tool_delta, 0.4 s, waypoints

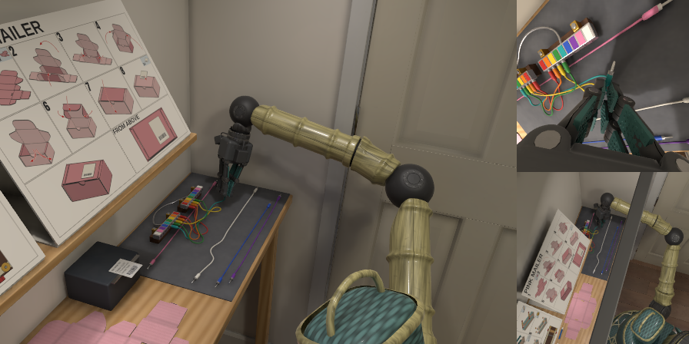R -55 708 1183, -20 95 -23, 86 28 43, 6. Base. Camera 763, 3 48 88, 100 -6 0

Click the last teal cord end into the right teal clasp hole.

R491488510514477441494 B500500500
